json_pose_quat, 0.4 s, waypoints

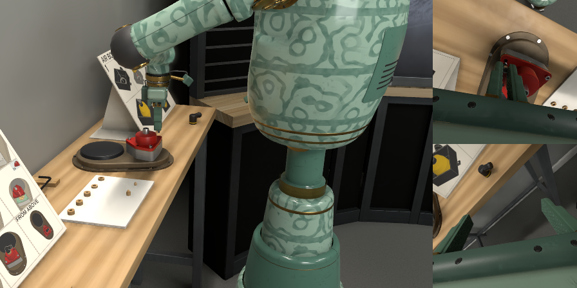R 324 -306 954, 73 29 -62, 4 -92 -39, 110. L 420 97 956, 1 0 -100, -57 82 0, 9. Base. Camera -426 1113 1422, 50 -79 -37, -84 -55 4
{"right": {"position": [0.324, -0.306, 0.954], "rotation": [0.191, -0.897, 0.062, -0.394], "gripper": 0.110}, "left": {"position": [0.420, 0.097, 0.956], "rotation": [0.003, -0.296, 0.955, 0.001], "gripper": 0.009}, "base": [0.000, 0.000, 0.000]}

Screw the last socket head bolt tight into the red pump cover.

{"left": {"position": [0.418, 0.097, 0.950], "gripper": 0.000}}
